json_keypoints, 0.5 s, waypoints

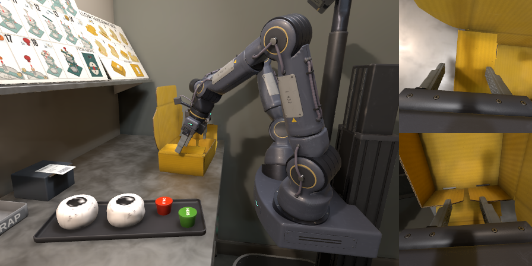R 430 -226 88, -1 -8 -100, 99 -10 0, 52. L 455 14 107, 42 -4 -90, -10 -100 0, 76. Base. Camera 290 839 365, 12 -96 -24, -99 -13 3
{"right": {"points": [430.8, -215.8, 207.4, 394.2, -222.2, 87.8, 465.9, -229.7, 88.0]}, "left": {"points": [404.4, 19.3, 215.6, 450.5, -34.1, 107.2, 460.1, 62.0, 107.0]}, "base": [0.0, 0.0, 0.000]}

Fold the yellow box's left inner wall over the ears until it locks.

{"right": {"points": [431.0, -216.0, 203.4, 394.0, -222.2, 83.8, 466.1, -229.8, 83.9]}, "left": {"points": [410.0, 9.8, 170.3, 458.8, -23.1, 62.1, 464.4, 32.5, 62.1]}, "base": [0.6, -0.6, 0.000]}
